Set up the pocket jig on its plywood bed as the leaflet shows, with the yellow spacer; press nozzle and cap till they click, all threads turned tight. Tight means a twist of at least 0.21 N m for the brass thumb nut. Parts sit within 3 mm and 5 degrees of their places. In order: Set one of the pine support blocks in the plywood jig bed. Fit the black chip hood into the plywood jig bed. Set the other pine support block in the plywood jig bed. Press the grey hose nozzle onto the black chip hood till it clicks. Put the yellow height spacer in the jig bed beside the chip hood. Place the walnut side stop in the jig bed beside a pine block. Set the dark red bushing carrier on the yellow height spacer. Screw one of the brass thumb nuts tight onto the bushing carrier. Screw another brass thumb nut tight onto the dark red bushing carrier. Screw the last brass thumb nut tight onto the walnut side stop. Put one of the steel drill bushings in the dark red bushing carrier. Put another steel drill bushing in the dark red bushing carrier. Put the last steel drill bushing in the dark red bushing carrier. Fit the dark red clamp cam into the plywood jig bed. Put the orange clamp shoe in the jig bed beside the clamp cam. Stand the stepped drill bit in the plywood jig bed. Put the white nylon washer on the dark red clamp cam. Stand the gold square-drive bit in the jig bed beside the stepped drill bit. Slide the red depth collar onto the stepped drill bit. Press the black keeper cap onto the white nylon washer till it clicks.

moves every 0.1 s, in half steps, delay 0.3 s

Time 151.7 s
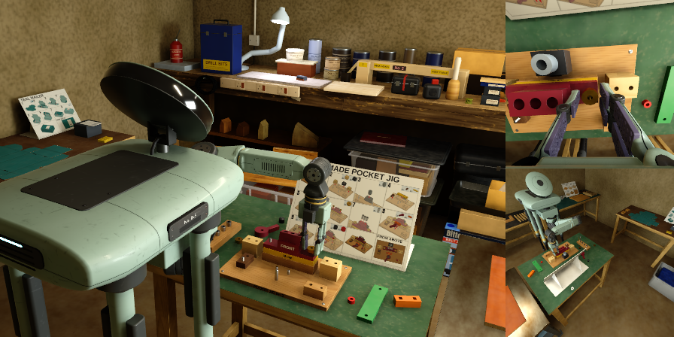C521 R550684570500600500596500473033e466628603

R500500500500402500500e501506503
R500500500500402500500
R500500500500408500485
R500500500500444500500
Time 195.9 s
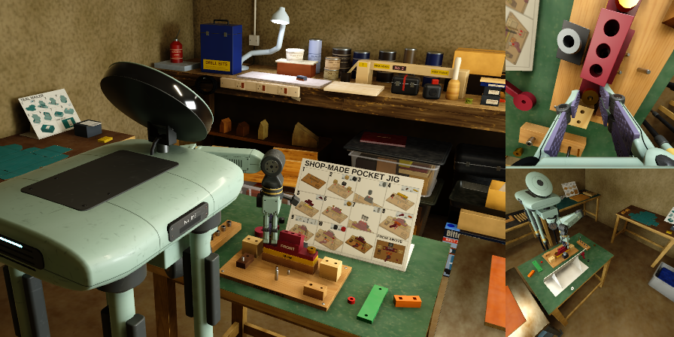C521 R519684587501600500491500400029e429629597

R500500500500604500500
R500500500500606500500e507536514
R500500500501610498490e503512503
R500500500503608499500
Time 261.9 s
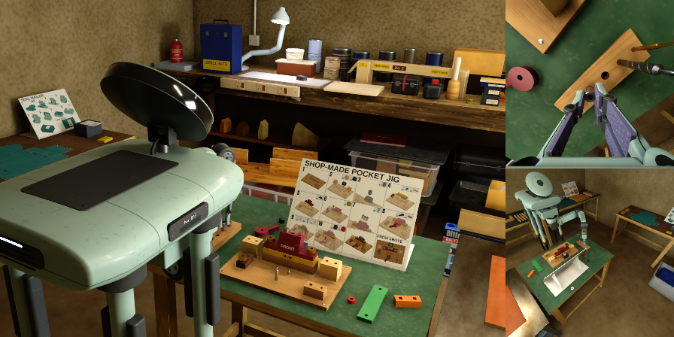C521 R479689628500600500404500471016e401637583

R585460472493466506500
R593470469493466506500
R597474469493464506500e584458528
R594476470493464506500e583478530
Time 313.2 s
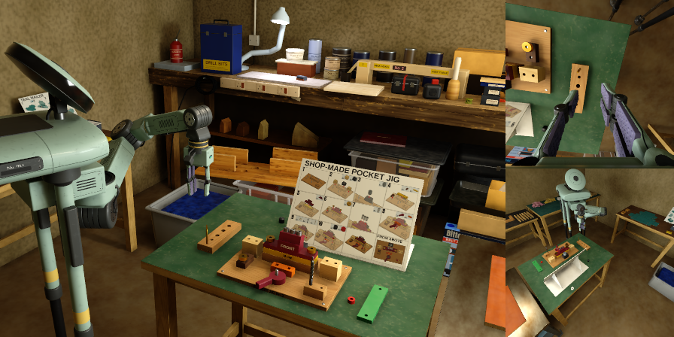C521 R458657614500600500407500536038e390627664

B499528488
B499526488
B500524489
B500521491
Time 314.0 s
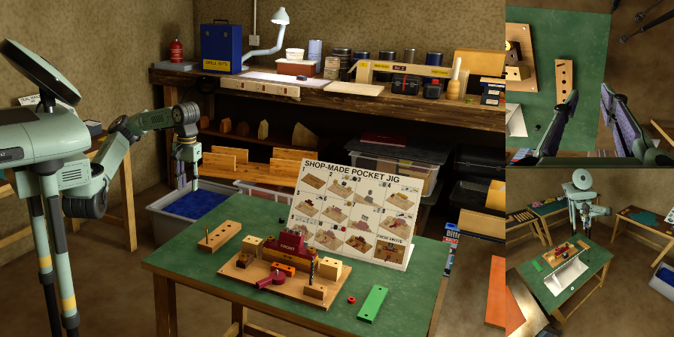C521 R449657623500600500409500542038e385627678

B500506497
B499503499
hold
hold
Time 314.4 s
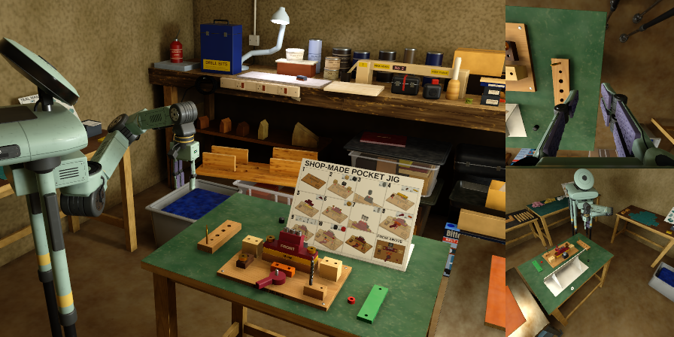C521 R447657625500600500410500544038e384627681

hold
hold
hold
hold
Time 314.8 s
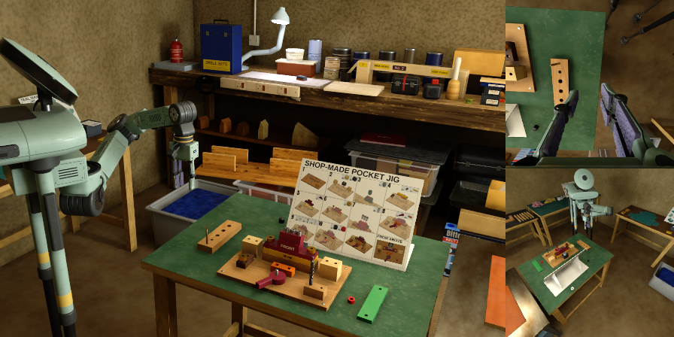C521 R447657625500600500410500544038e383627681

B502502499
B506505498
B510508497
B514512495
B517515494
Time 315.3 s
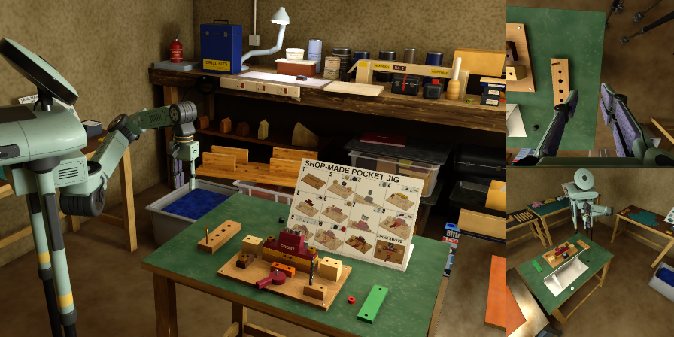C521 R447656626500600500410500544038e384627682

B521518492
B525522491
B529525490
B533528489
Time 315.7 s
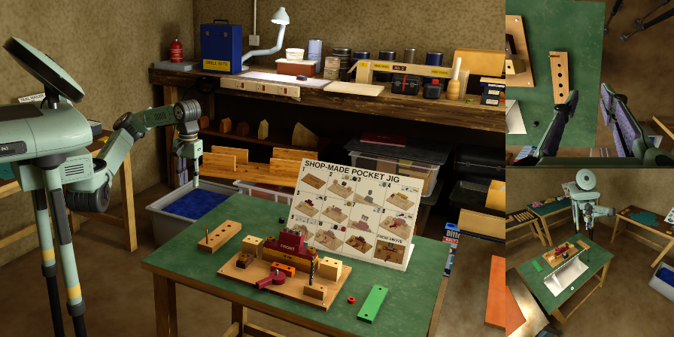C521 R451656633500600500411500545038e389627690

B535529488
B538532486
B541534486
B544537485
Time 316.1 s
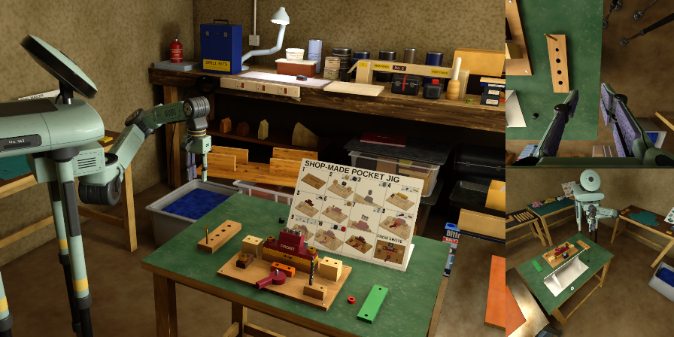C521 R459657648500600500413500549038e398627705

B546539484
B548541483
B550542482
B551542482
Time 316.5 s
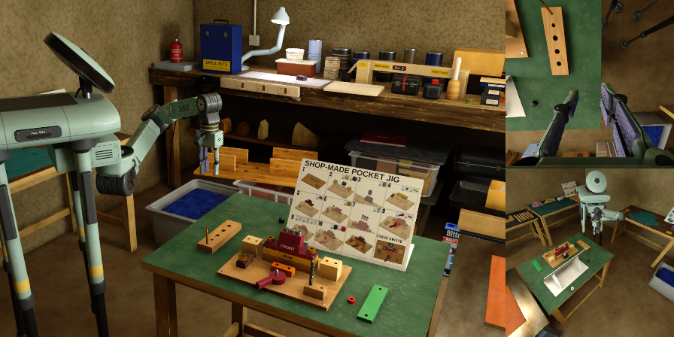C521 R470656665500600500415500553038e411627725

B552543482
B553544482
B553545482
B553545481
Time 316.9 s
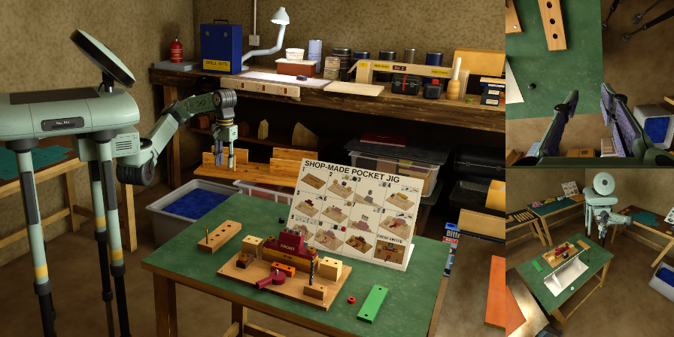C521 R483656685500600500418500557038e427627747

B552544481
B552543482
B551542483
B550542483
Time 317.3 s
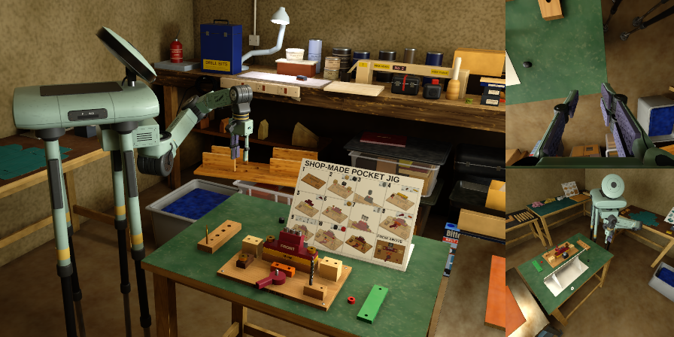C521 R498656705500600500421500562038e446627770

B549542483
B546539484
B545537484
B542535485
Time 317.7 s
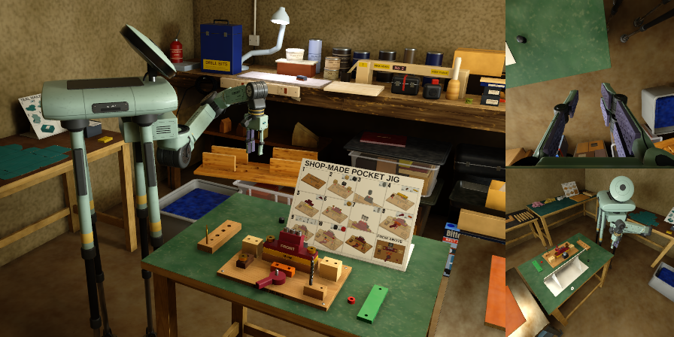C521 R511657720500600500424500565038e464627790

B539533486
B537531487
B534529488
B530526489
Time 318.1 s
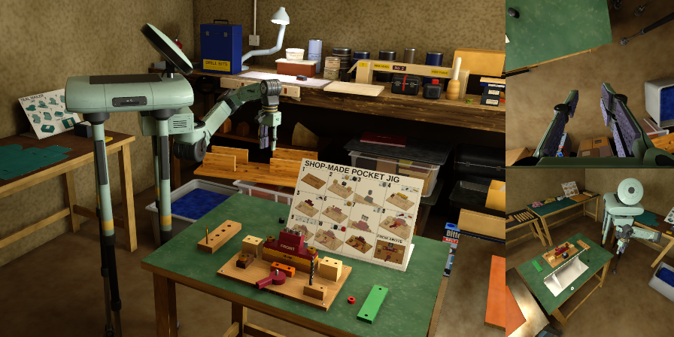C521 R526656736500600500428500569038e481627807

B527523490
B523519492
B519517494
B515513495
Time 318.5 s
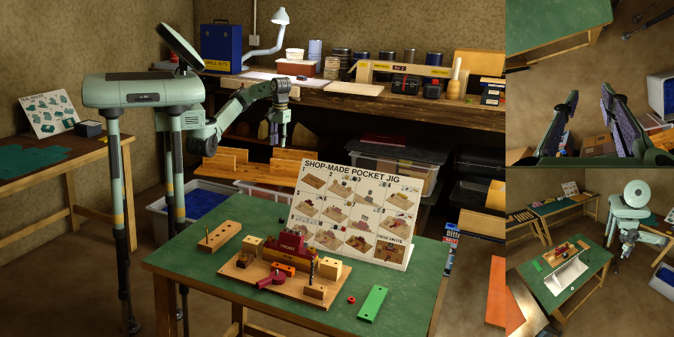C521 R535657745500600500430500571038e494627818

B511510496
B508506497
hold
hold
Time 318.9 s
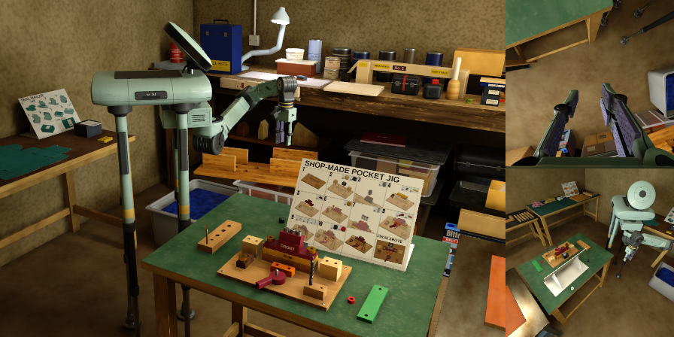C521 R541657750500600500431500572038e501627824

hold
hold
hold
B500501499
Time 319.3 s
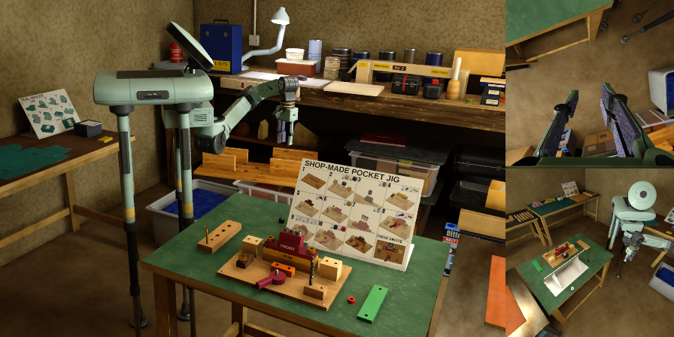C521 R541656750500600500431500572038e501627825

B501503495
B502506489
B504510482
B505514474
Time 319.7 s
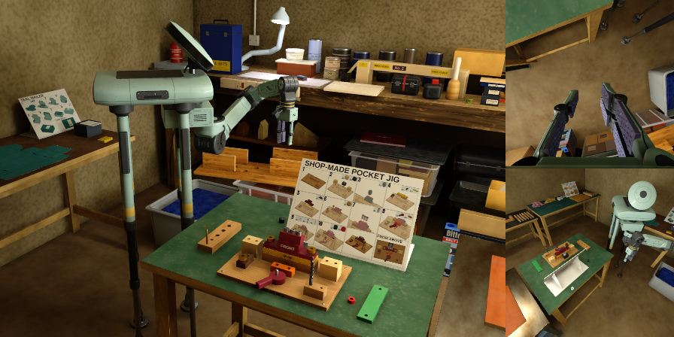C521 R541656750500600500431500573038e502627825

B506517467
B507520462
B509524455
B510527449
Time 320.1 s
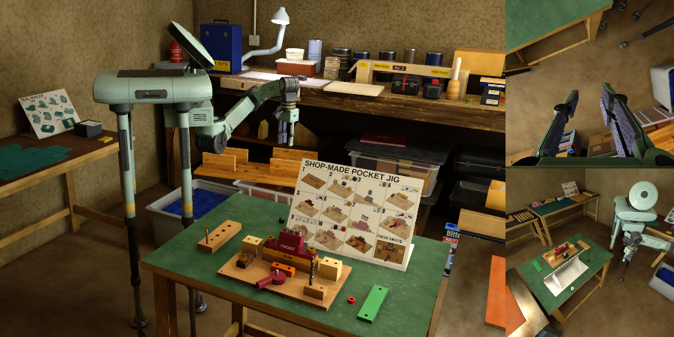C521 R542657746500600500437500578038e508627823

B511529445
B513532439
B514534436
B514536432
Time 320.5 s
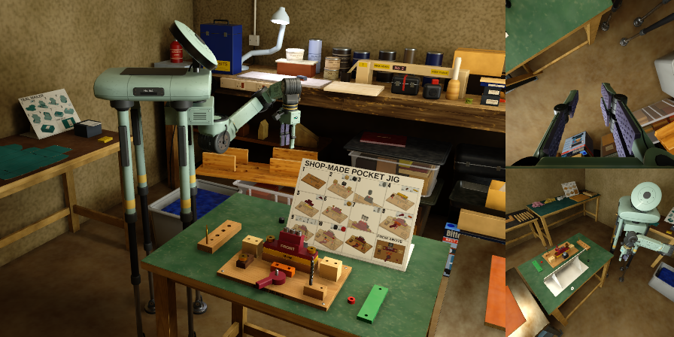C521 R543656737500600500449500586038e522627818

B515537428
B516540423
B517542421
B517541422
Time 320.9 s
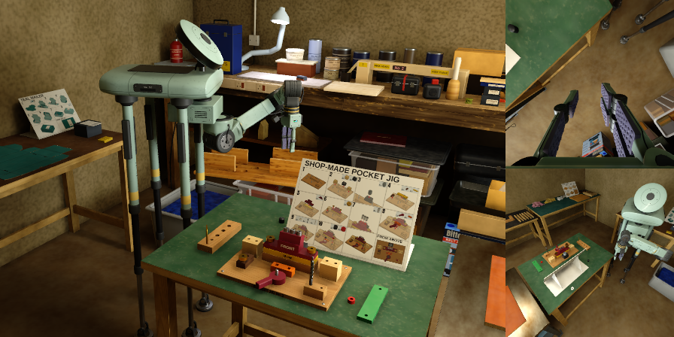C521 R543656723500600500471500596038e538627809

B517542419
B517542419
B518543419
B518543419
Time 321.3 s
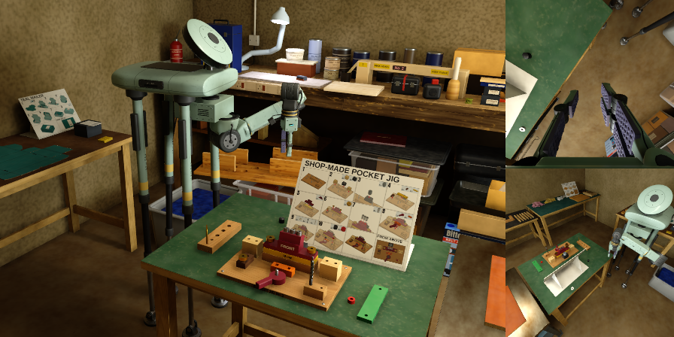C521 R539656711500600500492500600038e555627793

B518543418
B517541420
B517541421
B516539425
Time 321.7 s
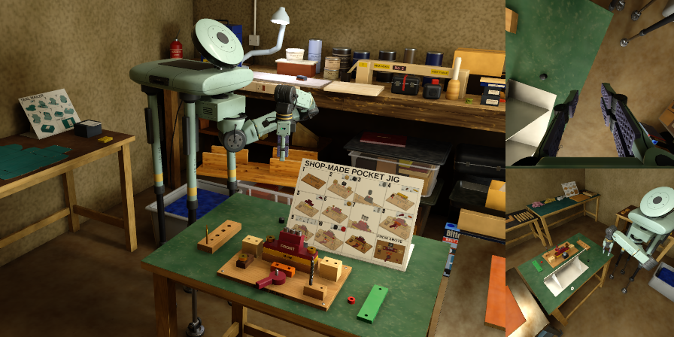C521 R532656697500600500519500598038e568627775

B515538428
B514536432
B513533436
B512531441
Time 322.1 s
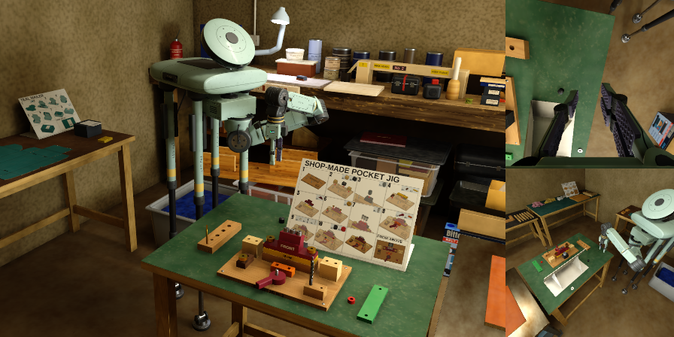C521 R523657688500600500538500593038e575627754

B511528446
B509525453
B508522458
B507519465
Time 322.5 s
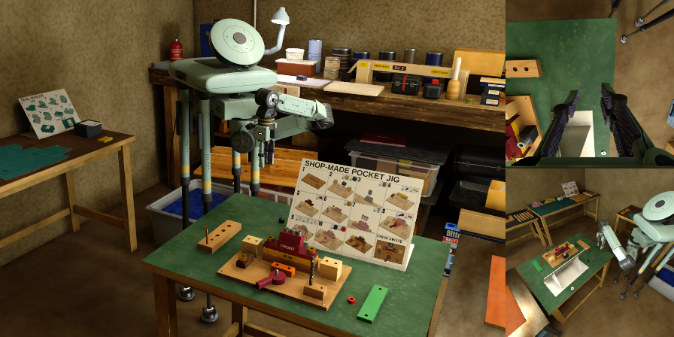C521 R515657681500600500554500584038e578627737

B506516471
B504512477
B503508483
B501505491
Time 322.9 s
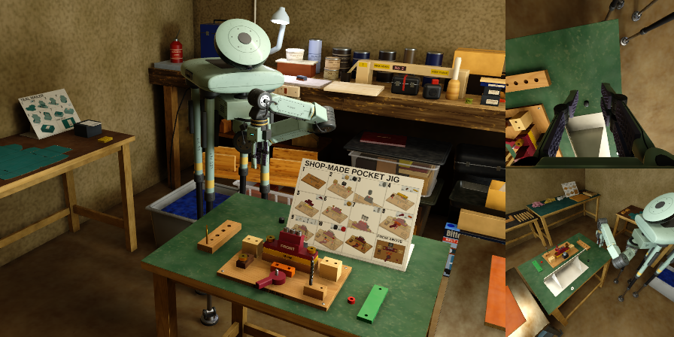C521 R509657678500600500564500577038e578627727

hold
hold
hold
hold
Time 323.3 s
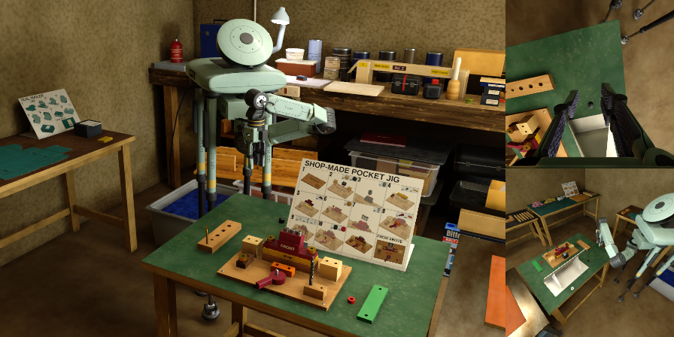C521 R507657678500600500565500576038e577627724

hold
R526506501500498500500e511488535
R552514501500496500500e521492557
R580522502500494500500e529512568
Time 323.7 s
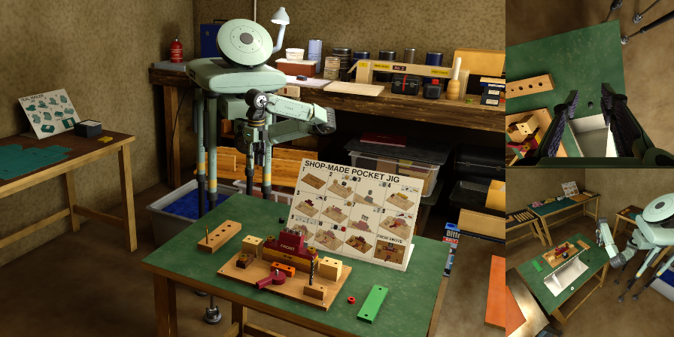C521 R508657678500600500565500576038e577627724

R595528503500492500500e530512581
R606530503500490500500e528516585
R604528502500492500500e520510579
R603530500500492500500e512504573
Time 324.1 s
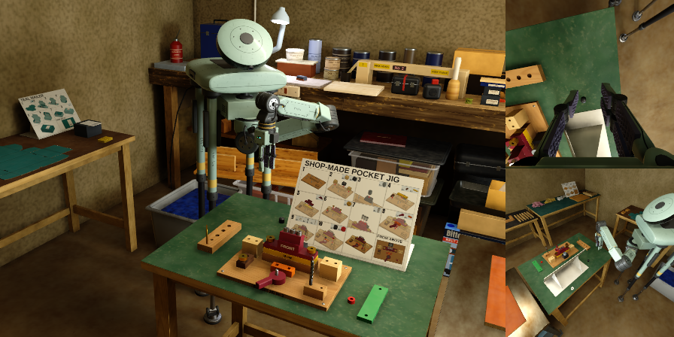C521 R523661678500600500562500579038e583628739

R607530495499492497500e511514559
R604530487499492497500e506506546
R602530477501490498500e500494530
R599530469501490498500e501502512
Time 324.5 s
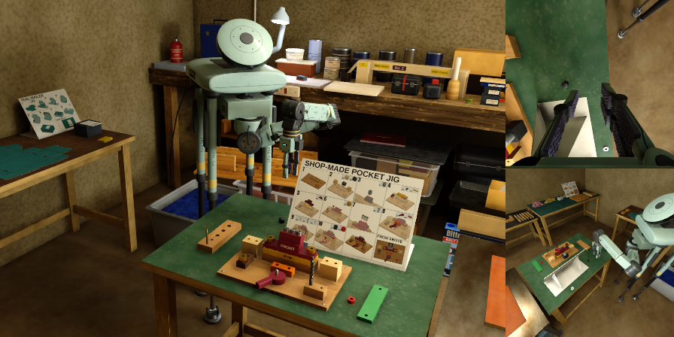C521 R546667678499600500557500582038e587631755

R594530461498492499500e504516491
R594530452498492499500
R591530446499492497500
R590530444499492497500
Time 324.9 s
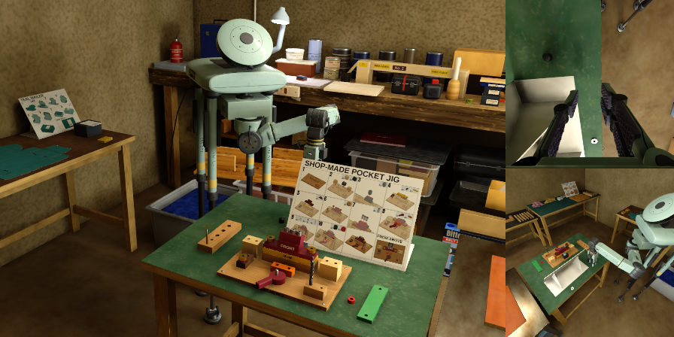C521 R570675671499600500551500586038e587632758

R590530444499490497500
R590528444499490497500
R591528442499492497500
R589530443498492499500
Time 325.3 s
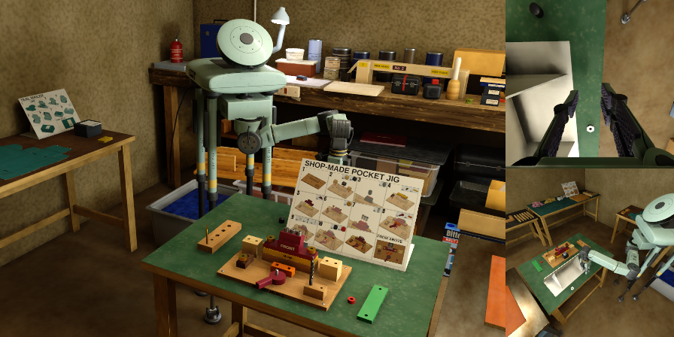C521 R590681660499600501545500589038e588637749

R586530444498492499500
R586534444499492497500
R581538446497492497500
R554542463497494497500
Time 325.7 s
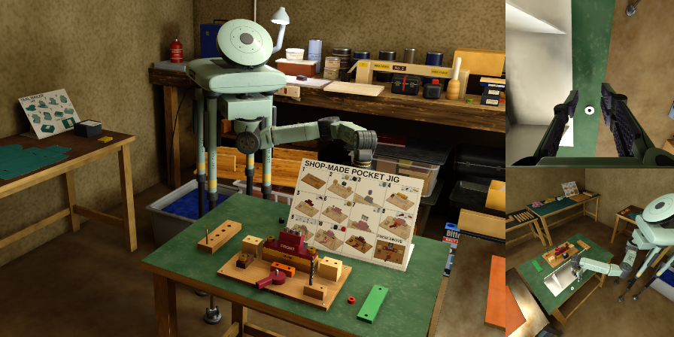C521 R607687650499600501540500592038e586641736

R528542477499496497500
R507526488
hold
hold
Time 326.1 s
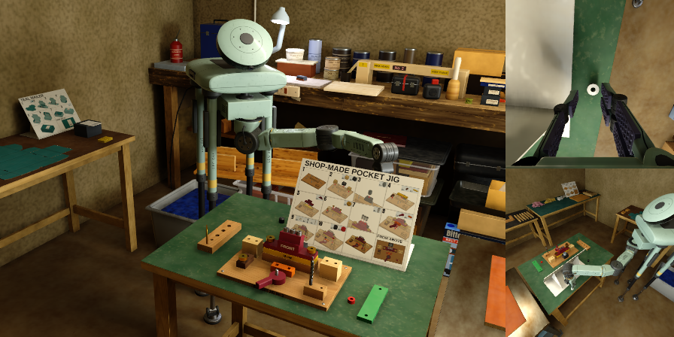C521 R620696642499600500536500593038e582646723

hold
R502484505500496500500
R503474512500494500500
R504492515
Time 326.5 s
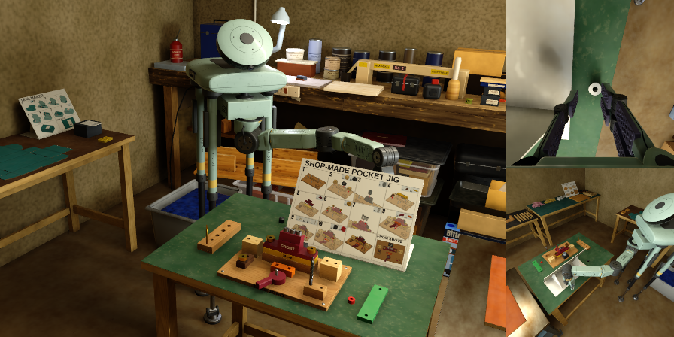C521 R620697642500600500536500593038e582647723

R502518510500498500500
R501522503500498500500
hold
hold
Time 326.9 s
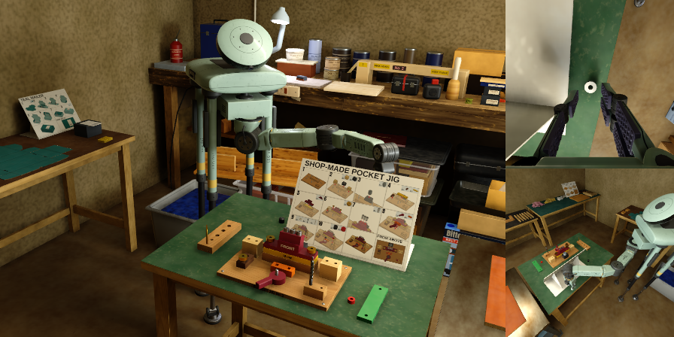C521 R621697644500600500532500595038e584646726

hold
R500518500
R497534501
R499538502
R500526500
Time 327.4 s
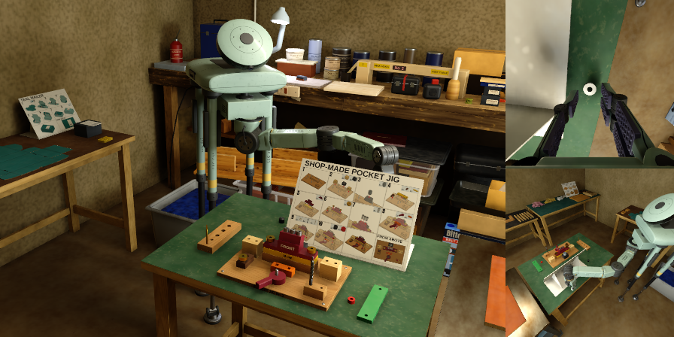C521 R620698644500600500532500595038e584647726

R500514500
hold
R500500500
R501498498500500500462
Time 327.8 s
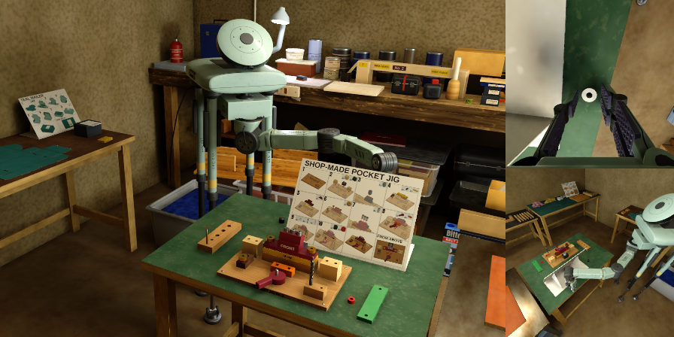C521 R620704644500600500532500595038e585650727

hold
R500500500
hold
hold
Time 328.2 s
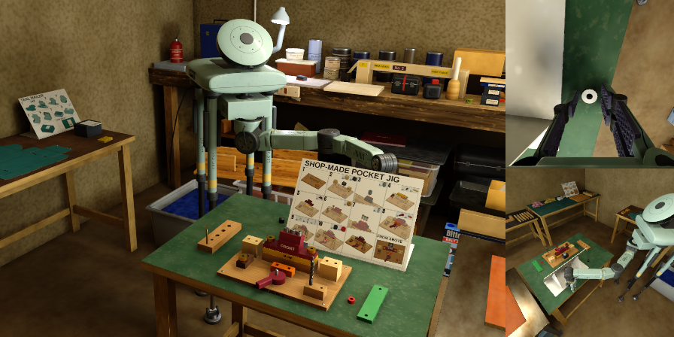C521 R620704644500600500532500595032e585650727

hold
hold
hold
R497498501
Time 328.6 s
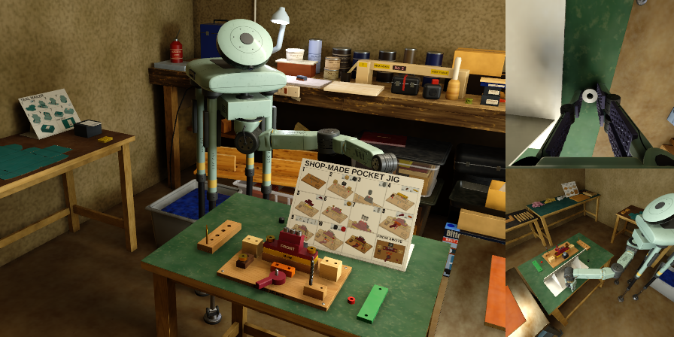C521 R620704644500600500532500595024e585650727

R489480506500498500500
R477462512
R448464528500498500500
R420476543
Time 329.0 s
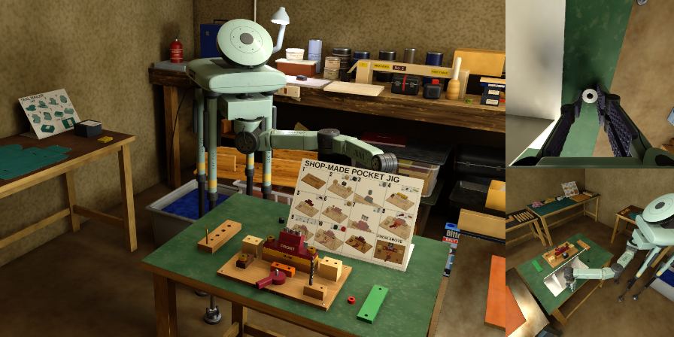C521 R620704644500600500532500595023e585649728

R407484551501496503500
R405486552
R406488550501496503500
R403488551
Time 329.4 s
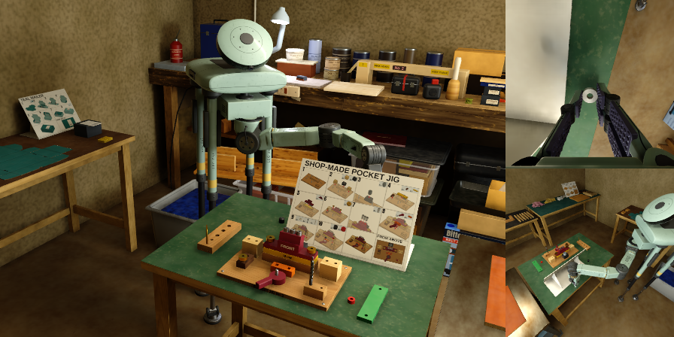C521 R604696653501600499530500595023e588645742

R400488552501496503500
R403490551
R403490551503496503500
R404488549
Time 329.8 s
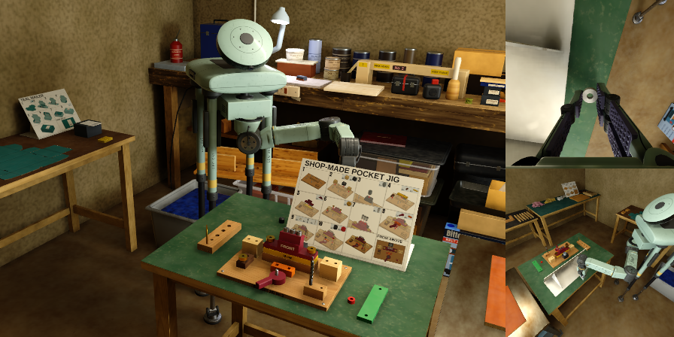C521 R584694664501600499527501596023e589642754

R402488544501498503500
R398488538501496503500
R395488526
R393488510502498501500
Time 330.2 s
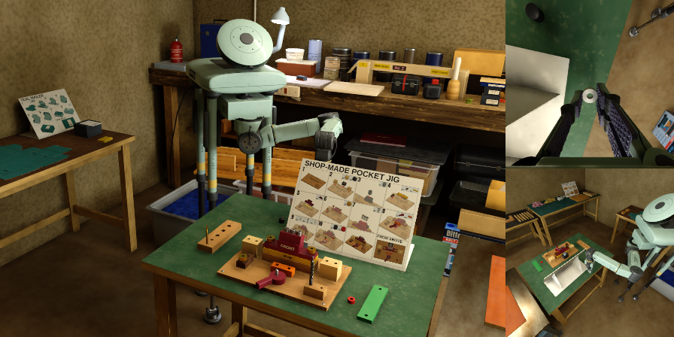C521 R566692673501600500526500597023e589639760

R390486491500496500500
R393488479499496502500
R395488471
R397488465499498502500
